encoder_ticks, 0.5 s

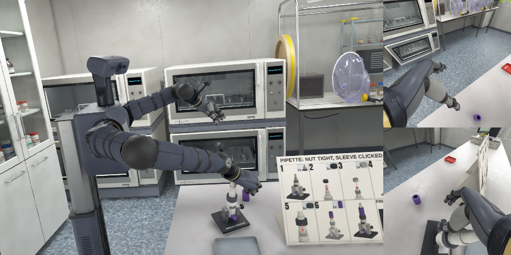R joints 107 63 -127 105 -100 23 -124, 569 -241 1032, -1 46 -89, 100 2 0, 55, tips 14 8 124, 24 78 125, 6 78 125, -10 40 66, -21 39 59. L joints 104 23 -84 111 61 -115 153, 544 72 1244, 49 -23 -84, -42 -91 0, 96, tips 15 12 123, 21 -106 124, 4 -106 125, -13 -107 122, -28 -104 102. Torso joints 783. Base. Camera 326 -1211 1554, 6 97 -25, 99 -9 -8
3262,2760,603,3238,915,2308,640,55,14,8,124,24,78,125,6,78,125,-10,40,66,-21,39,59,3236,2305,1090,3310,2738,736,3791,96,15,12,123,21,-106,124,4,-106,125,-13,-107,122,-28,-104,102,783,0,0,2048

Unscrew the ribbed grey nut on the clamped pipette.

3169,2757,720,3376,437,2619,1336,52,14,12,124,24,78,125,6,78,125,-10,40,66,-21,39,60,3238,2305,1092,3309,2740,734,3790,96,15,12,123,21,-106,124,4,-106,125,-13,-107,122,-28,-104,102,782,0,0,2048
